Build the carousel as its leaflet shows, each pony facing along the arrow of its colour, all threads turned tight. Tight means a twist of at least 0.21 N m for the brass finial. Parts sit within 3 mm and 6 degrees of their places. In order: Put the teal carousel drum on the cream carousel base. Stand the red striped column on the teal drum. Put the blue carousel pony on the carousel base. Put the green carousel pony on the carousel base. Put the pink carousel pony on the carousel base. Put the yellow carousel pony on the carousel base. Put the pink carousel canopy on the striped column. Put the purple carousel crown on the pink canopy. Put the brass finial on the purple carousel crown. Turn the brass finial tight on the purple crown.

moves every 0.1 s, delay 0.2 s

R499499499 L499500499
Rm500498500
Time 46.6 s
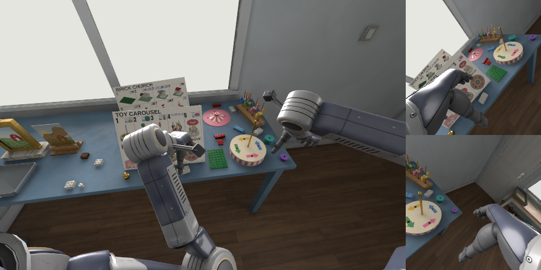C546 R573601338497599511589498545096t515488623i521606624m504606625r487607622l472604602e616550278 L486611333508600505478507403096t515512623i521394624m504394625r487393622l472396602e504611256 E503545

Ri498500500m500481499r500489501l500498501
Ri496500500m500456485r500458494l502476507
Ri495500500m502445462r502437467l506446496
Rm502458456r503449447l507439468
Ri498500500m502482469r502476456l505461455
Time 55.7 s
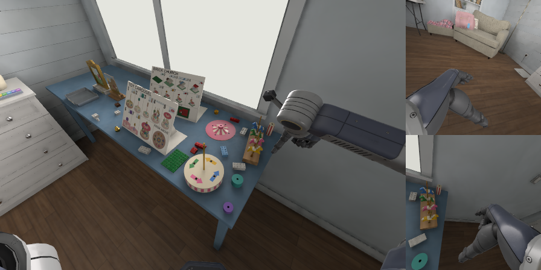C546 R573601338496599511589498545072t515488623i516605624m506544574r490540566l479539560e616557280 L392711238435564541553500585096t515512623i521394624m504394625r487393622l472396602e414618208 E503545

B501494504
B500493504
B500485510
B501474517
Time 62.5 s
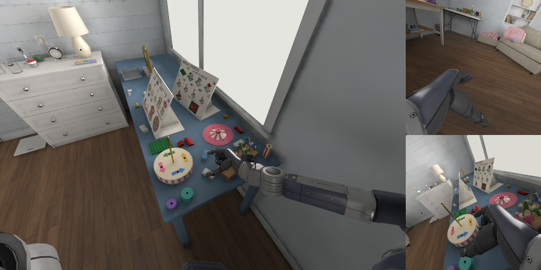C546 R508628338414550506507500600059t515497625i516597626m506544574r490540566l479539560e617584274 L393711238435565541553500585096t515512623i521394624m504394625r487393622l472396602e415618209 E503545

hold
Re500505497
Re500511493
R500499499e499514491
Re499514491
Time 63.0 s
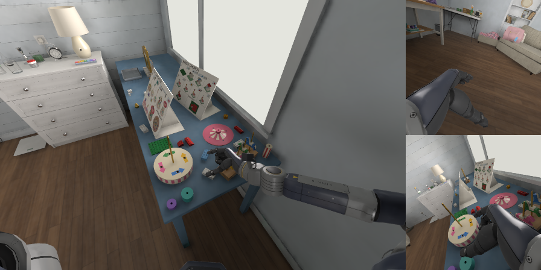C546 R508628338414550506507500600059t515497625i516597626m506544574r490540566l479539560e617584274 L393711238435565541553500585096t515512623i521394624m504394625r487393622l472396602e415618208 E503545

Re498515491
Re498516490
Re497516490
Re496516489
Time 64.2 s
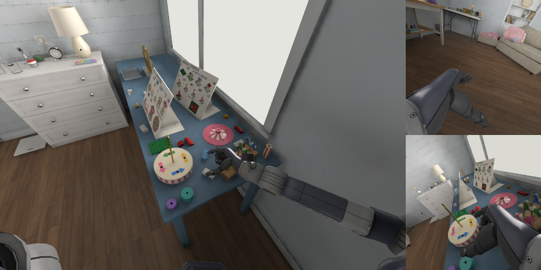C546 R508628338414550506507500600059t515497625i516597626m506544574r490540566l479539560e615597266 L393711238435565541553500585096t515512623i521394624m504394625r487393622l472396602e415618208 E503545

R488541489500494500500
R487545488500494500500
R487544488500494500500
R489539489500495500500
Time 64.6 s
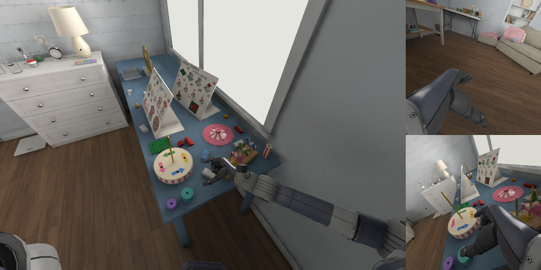C546 R503644334413550499499500600059t515497625i516597626m506544574r490540566l479539560e610604265 L393711238435565541553500585096t515512623i521394624m504394625r487393622l472396602e415618208 E503545

R491531490500495500500
R494522493
R496514496500498499500
R498506498
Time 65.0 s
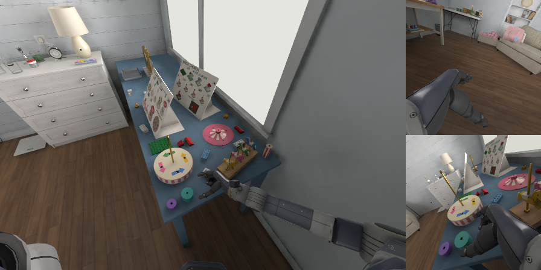C546 R499660329413549492491500600059t515497625i516597626m506544574r490540566l479539560e605609267 L393711238435565541553500585096t515512623i521394624m504394625r487393622l472396602e415618208 E503545

R500501499
hold
hold
hold
hold
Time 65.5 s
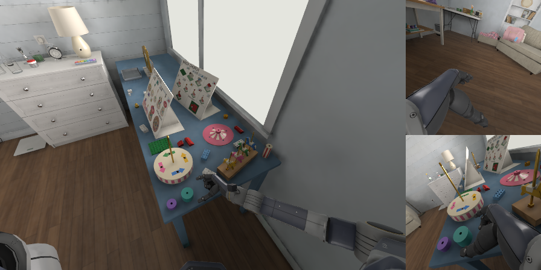C546 R498663329414550491490500599059t515497625i516597626m506544574r490540566l479539560e604610267 L393711238435565541553500585096t515512623i521394624m504394625r487393622l472396602e415618208 E503545

R500499499
hold
R500499499
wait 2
R492505498t500503500i500496500
R483511497t500504500
R477515497500500501500i500496500
R477516498t499503500i499496500
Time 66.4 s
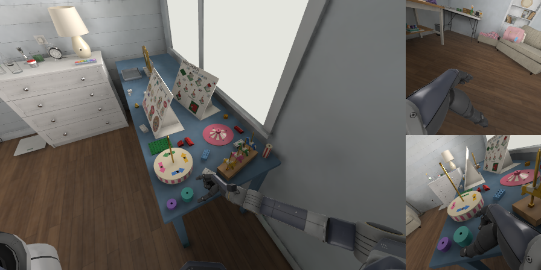C546 R497664329414550491490500599058t515497625i516596626m506544574r490540566l479539560e603611267 L393711238435565541553500585096t515512623i521394624m504394625r487393622l472396602e415618209 E503545

R481514497t499503500i499496500
R487509497t500503500i500496500
R494505498t500503500i500496500
Rt500503500i500496500
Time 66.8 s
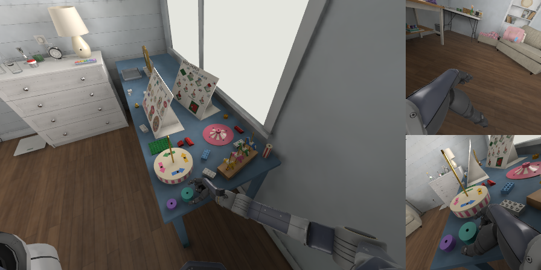C546 R487670328413549491490500599050t515502625i515590626m506544574r490540566l479539560e595619266 L393711238436565541553500585096t515512623i521394624m504394625r487393622l472396602e415618208 E503545

Rt500503500i500496500
Rt500503500i500496500
Rt500503500i500496500
Rt500503500i500496500
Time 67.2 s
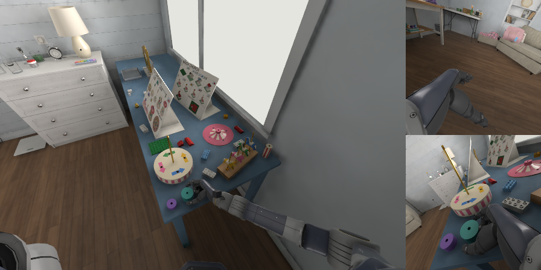C546 R486672328414549491490500599043t515506625i515584626m506544574r490540566l479539560e593620266 L393711238435565541553500585096t515512623i521394624m504394625r487393622l472396602e415618208 E503545

Rt500503500i500496500
Rt500503500i500495500
Rt500503500i500495500
Rt500503500i500495500
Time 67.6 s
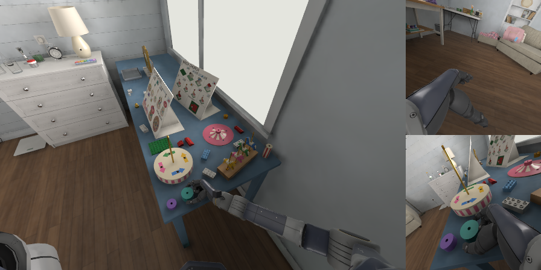C546 R486672328414549491490500599037t515509625i515579626m506544574r490540566l479539560e593620266 L393711238435565541553500585096t515512623i521394624m504394625r487393622l472396602e415618209 E503545

Rt500503500i500494500
Rt500499500i500498500
Rt501506500i501492499m500500499r500500499l500500499
Rt501514498i501487497m500500497r500500497l501500497
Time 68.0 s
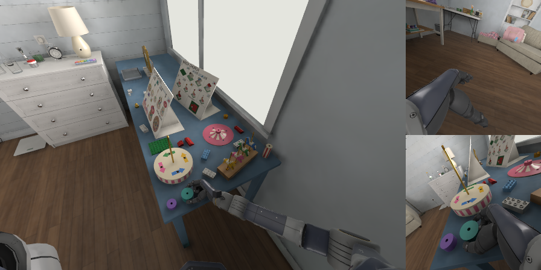C546 R486672328414549491490500599034t515511625i515576626m506544574r490540566l479539560e593620266 L393711238435565541553500585096t515512623i521394624m504394625r487393622l472396602e415618208 E503545

R500498500t501519498i502483496
R500490500m500500497r500500497
R500480500t501519497i502481496m500500497r500500497l501500498
R499469501m500500497l500500498
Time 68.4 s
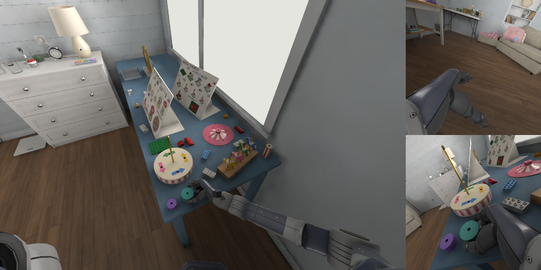C546 R486670328414549491490500599032t515512624i515574625m506544571r490540563l479539557e593620266 L393711238435565541553500585096t515512623i521394624m504394625r487393622l472396602e415618208 E503545

R498461504500502500500m500500497r500500497l500500498
R496456509500503500500t502518498m500500497r500500497l500500498
R494454514501504500500e500494510
R491454519501506500500m500500497r500501497l500501498e494497513
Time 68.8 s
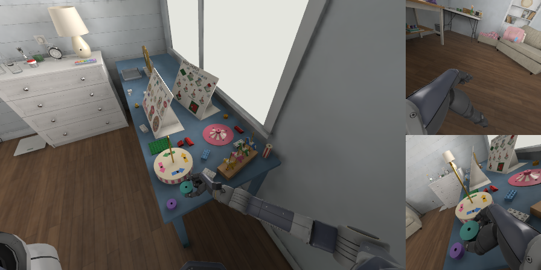C546 R485654330413550493492500600031t515513624i515574625m506544567r490540560l479539554e596617268 L393711238435565541553500585096t515512623i521394624m504394625r487393622l472396602e415618209 E503545

R490456522500507500500e488500515
R490457524500507500500e486498518
R492456524500506500500m500501498r499501499l500501499
R495455522500505501500
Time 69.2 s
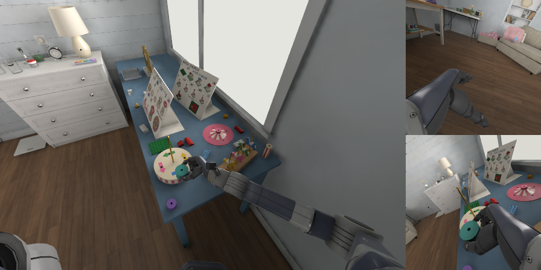C546 R480635340413550501502500600032t515512624i515574625m506544564r490540557l479540552e593615275 L393711238435565541553500585096t515512623i521394624m504394625r487393622l472396602e415618208 E503545

R497455521500504501500
R495456523r500502499l500501499e494474532
R490459526e492467536
R482468529e484469534
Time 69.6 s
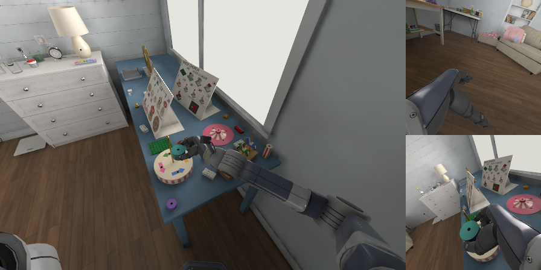C546 R478618349413550506507501600032t515512624i515574625m506545563r490541557l478541552e590610283 L393711238435565541553500585096t515512623i521394624m504394625r487393622l472396602e415618209 E503545

R476477530e476475530
R477491526e475484522
R482502521
R490509512
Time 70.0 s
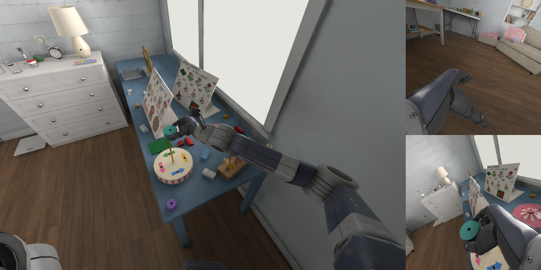C546 R470606362413550506507501600032t515512624i515574625m506545563r490543556l478542551e583597298 L393711238435565541553500585096t515512623i521394624m504394625r487393622l472396602e415618208 E503545

R498511504
R501507499
hold
hold
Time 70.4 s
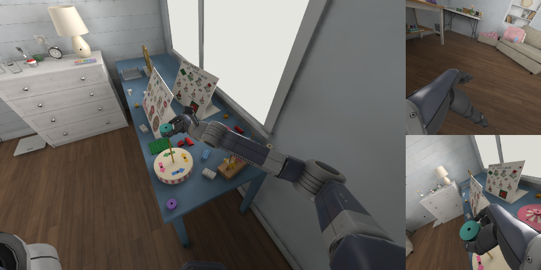C546 R466610367413549506507501600032t515512624i515574625m506545563r490543556l478542551e577596301 L393711238436565541553500585096t515512623i521394624m504394625r487393622l472396602e415618208 E503545

hold
hold
hold
R502500499
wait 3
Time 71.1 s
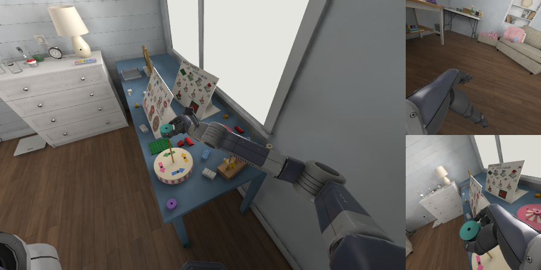C546 R466610367413549506507500600032t515512624i515574625m506545563r490543556l478542551e577596300 L393711238435565541553500585096t515512623i521394624m504394625r487393622l472396602e415618208 E503545

R500499499
R499500499
R499500499500500499500
R499501499
R500505499
R500509499
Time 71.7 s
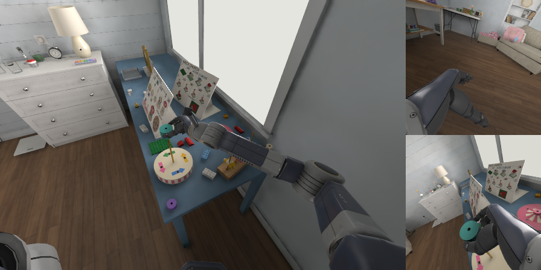C546 R465611367414550506507500600032t515512624i515574625m506545563r490543556l478542551e577596301 L393711238436565541553500585096t515512623i521394624m504394625r487393622l472396602e415618208 E503545

R501515499
R501520499e498509495
R501526499e498511493
R500529499e496514492
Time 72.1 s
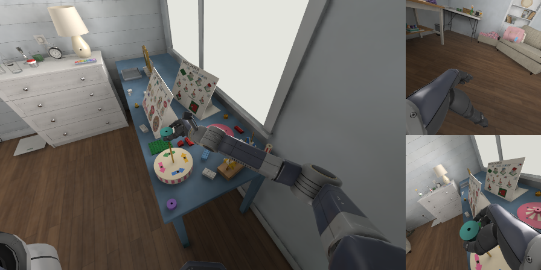C546 R465617367414550506507500600032t515512624i515574625m506545563r490543556l478542551e576600299 L393711238435565541553500585096t515512623i521394624m504394625r487393622l472396602e415618208 E503545

R500530498e495515491
R501530498e495514491
R501530499e495513492
R501530499e493513492
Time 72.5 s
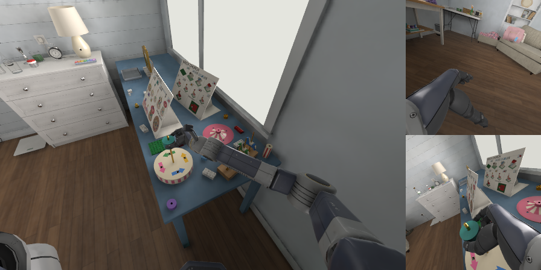C546 R465629367414550506507500600032t515512624i515574625m506545563r490543556l478542551e574604296 L393711238435565541553500585096t515512623i521394624m504394625r487393622l472396602e415618208 E503545

R501530499e493512492
R501530499e492511492
R501530499e491511493
R501529499e491510493
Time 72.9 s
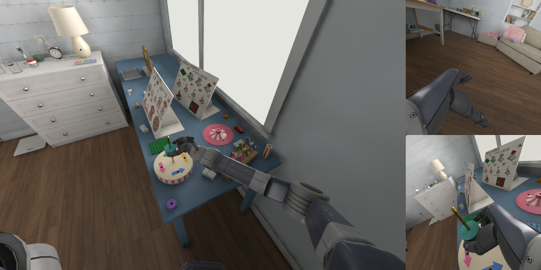C546 R465642367414550506507500600032t515512624i515574625m506545563r490543556l478542551e572610293 L393711238436565541553500585096t515512623i521394624m504394625r487393622l472396602e415618208 E503545

R501528498e490509494
R501525499e490507495
R501520499e492506496
R501513498e494504497
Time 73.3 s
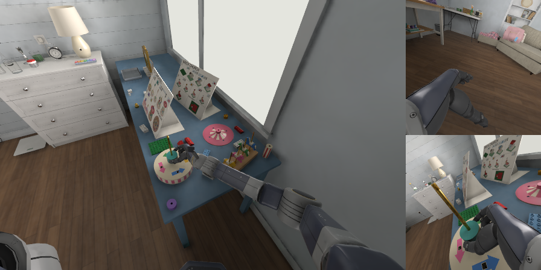C546 R465657367414550506507500600032t515513624i515574625m506545563r490543556l478542551e567615289 L393711238436565541553500585096t515512623i521394624m504394625r487393622l472396602e415618208 E503545

R501506498e497502498
R501502499e499501500
Rt500518498e500500501
L500499499
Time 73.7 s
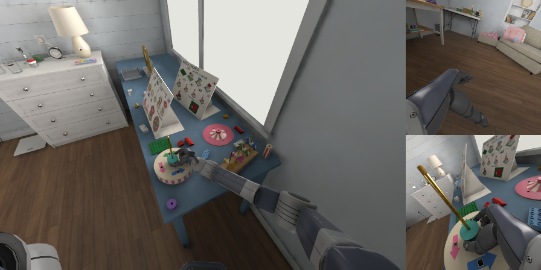C546 R465661367414550506507500600032t515513624i515575625m506545563r490543556l478542551e565616288 L393711238436565541553500585096t515512623i521394624m504394625r487393622l472396602e415618208 E503545

hold
Rt500513498i501485497
Rt500505500i500495500
Rt500499500i500501500
R501499499t500498500i500502500
Rt500497500i500503500
Rt500496500i500504500
Rt500491500i500513500m500499505r500500503l501498502
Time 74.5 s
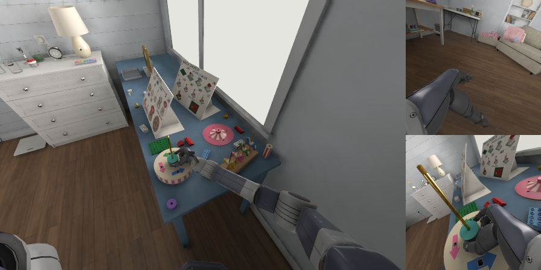C546 R466661367414550506507500600036t515510624i515577626m506545563r490543556l478542551e565616289 L393711238435565541553500585096t515512623i521394624m504394625r487393622l472396602e415618208 E503545

Rt500494500i500511500m500499506r500499504l501497504
Rt500497500m500500506r500498507l500499504
Rm500500506r500499504l500499503
R502498499m500500505r500501503
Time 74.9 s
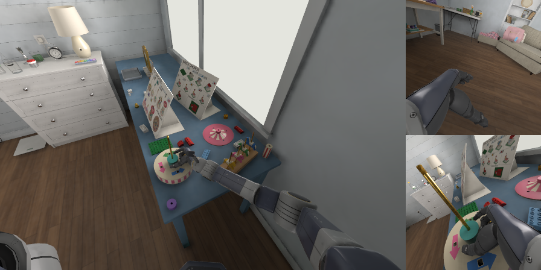C546 R465660367414550506507500600048t515503624i515589626m506544568r490541560l478540554e565616289 L393711238436565541553500585096t515512623i521394624m504394625r487393622l472396602e415618208 E503545

R509493499t500501500m500499504r500500502l500500502
R517486498r500500502
R527479498501502500500m500500501l501500502
R535474498500504500500r500500502l501500502e534495492
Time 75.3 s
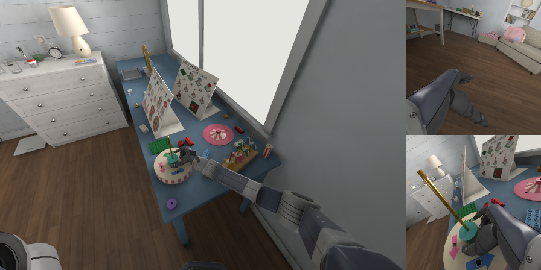C546 R469657367414550506507500600047t515504624i515589626m506543574r490541564l478540557e570615289 L393711238436565541553500585096t515512623i521394624m504394625r487393622l472396602e415618208 E503545

R539470499499508499500r500499501e531501484
R541468501499513497500r500499501l500500502e521510476
R539468502500516497500e510516474
R536469504500518497500e502515478
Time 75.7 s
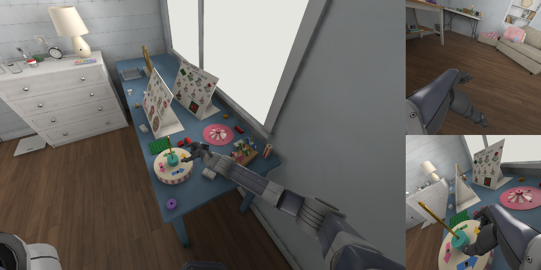C546 R485646367416552517520501598047t515504624i515589626m506544574r490541566l479539559e582617281 L392711238435565541553500585096t515512623i521394624m504394625r487393622l472396602e415618208 E503545

R535472505499519497500e497512484
R535474504498519497500e496508489
R537477502498519496500e497506492
R540478500498519496500e499504494
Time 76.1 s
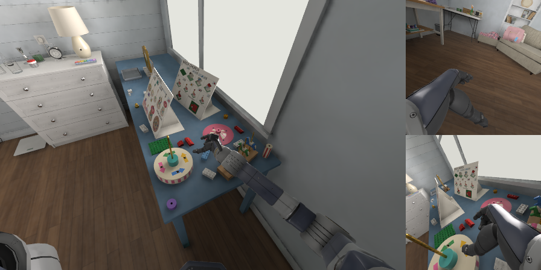C546 R499635370425556535542500591047t515504624i515589626m506544574r490540566l478539560e582621274 L393711238435565541553500585096t515512623i521394624m504394625r487393622l472396602e415618208 E503545

R544480497498519497500e502503494
R548482495497519497500e503502493
R551486493497518497500e504502491
R551490491497517497500e505503490
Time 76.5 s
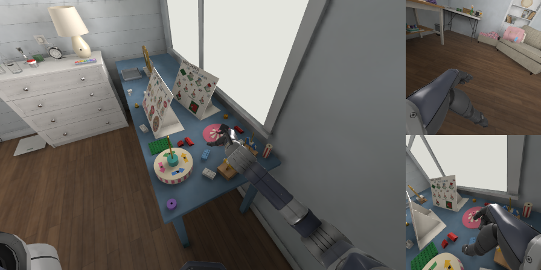C546 R518626370440561552566500575047t515504624i515589626m506544574r490540566l478539560e582623271 L393711238435565541553500585096t515512623i521394624m504394625r487393622l472396602e415618208 E503545

R552496491496517497500e504503490
R552500492496518497500e503503490
R550506494496519497500e501503491
R548511496496519498500e500503493
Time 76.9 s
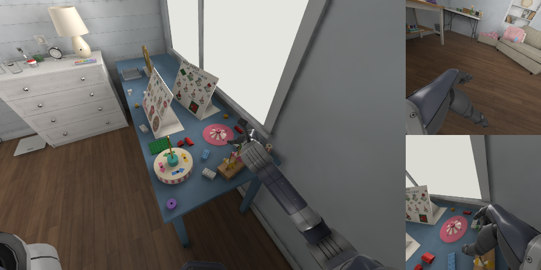C546 R541622367458566562583500556047t515504624i515589626m506544574r490540566l478539560e584624266 L393711238435565541553500585096t515512623i521394624m504394625r487393622l472396602e415618208 E503545

R546516498496518498500e500502495
R544519499496518498500e500501497
R543523500496519499500e499500500
R542526502496519499500e499499504
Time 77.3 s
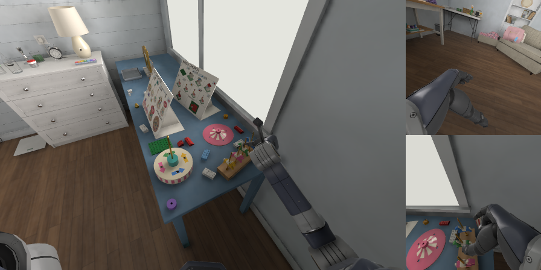C546 R565629366481571567596500527047t515504624i515589626m506544574r490540566l478539560e585626263 L393711238435565541553500585096t515512623i521394624m504394625r487393622l472396602e415618208 E503545

R539530506496518500500e499498508
R535532510496516500500e499496511
R527531512497512499500e499494513
R518527513499508499500e499494513
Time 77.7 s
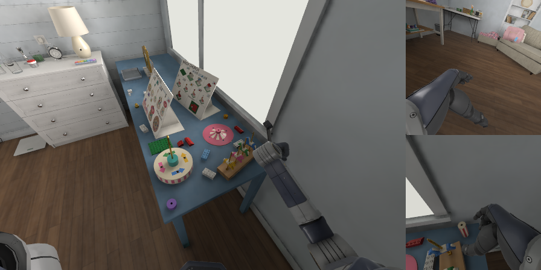C546 R581641369497575566600501503047t515504624i515589626m506544574r490540566l478539560e584625264 L392711238435565541553500585096t515512623i521394624m504394625r487393622l472396602e415618208 E503545

R510520511500504500500
R504513507
R501506503
R500501501500501500500
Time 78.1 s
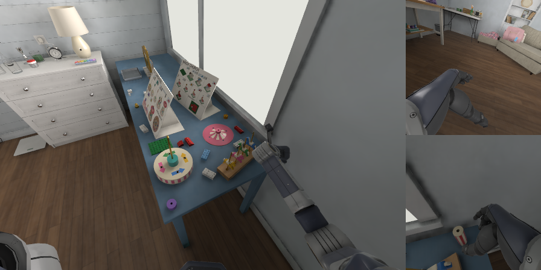C546 R589652374504576564600500493047t515504624i515589626m506544574r490540566l478539560e584623269 L392711238435565541553500585096t515512623i521394624m504394625r487393622l472396602e415618208 E503545

hold
hold
hold
hold
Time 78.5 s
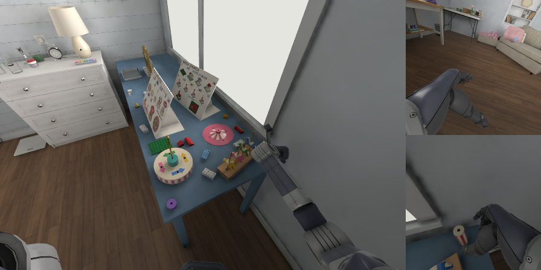C546 R589653375505576564600500492047t515504624i515589626m506544574r490540566l478539560e583623270 L392711238435565541553500585096t515512623i521394624m504394625r487393622l472396602e415618208 E503545

hold
R499499499
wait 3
R500508505500499500500t500504500i500497500
R500516512
R500521516t500504500i500497500
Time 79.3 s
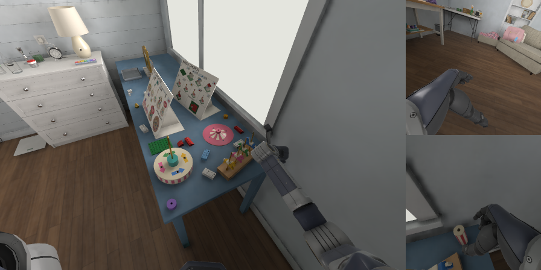C546 R588653375505576564600500493047t515504624i515589626m506544574r490540566l478539560e583623271 L392711238435565541553500585096t515512623i521394624m504394625r487393622l472396602e415618208 E503545

R501522516t500504500i500497500
R501518513t500504500i500497500
R501512509i500497500
R501505504t500503500i500496500
